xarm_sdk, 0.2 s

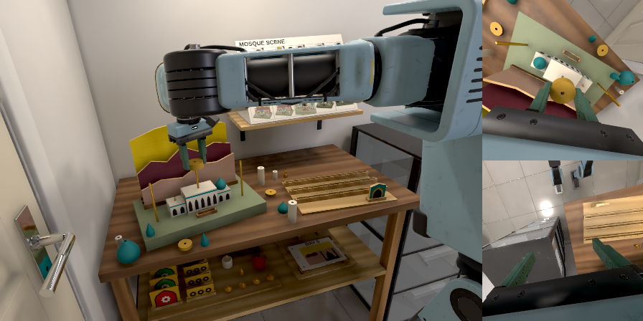R 341 -132 279, 0 0 -100, 0 100 0, 110. L 416 567 179, 0 -1 -100, -43 90 -1, 44. Base. Camera -337 633 513, 88 -23 -41, -28 -96 -5
right.set_servo_cartesian([340.8, -131.8, 278.9, -180.0, 0.0, 180.0])
right.set_gripper_position(850)
left.set_servo_cartesian([416.2, 566.8, 178.9, -179.6, 0.0, -154.5])
left.set_gripper_position(342)
base.move(0.0, 0.0, 0.0)

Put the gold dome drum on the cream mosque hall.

right.set_servo_cartesian([340.8, -132.0, 279.0, -180.0, 0.0, 180.0])
left.set_servo_cartesian([416.2, 566.8, 159.3, -179.6, 0.0, -154.5])
left.set_gripper_position(265)
base.move(0.0, 0.1, 0.0)
